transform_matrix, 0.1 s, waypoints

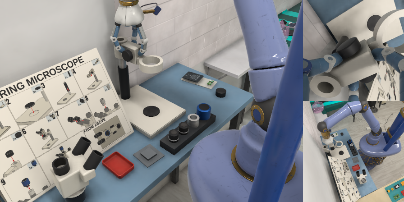R 547 123 240, 3 0 -100, -73 68 -2, 48, tips 0 -28 145, 35 19 146, -24 14 145. Base. Camera -267 510 678, 70 -40 -59, -50 -86 -2
matrix: -0.683 -0.730 0.025 0.547 -0.730 0.683 0.000 0.123 -0.017 -0.019 -1.000 0.240; gripper: 0.048; thumb: 0.000 -0.028 0.145; index: 0.035 0.019 0.146; middle: -0.024 0.014 0.145
base: 0.000 0.000 0.000

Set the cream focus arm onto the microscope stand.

matrix: -0.682 -0.731 0.025 0.547 -0.731 0.682 0.000 0.123 -0.017 -0.018 -1.000 0.225; gripper: 0.033; thumb: 0.002 -0.009 0.137; index: -0.011 -0.004 0.118; middle: 0.011 0.008 0.126
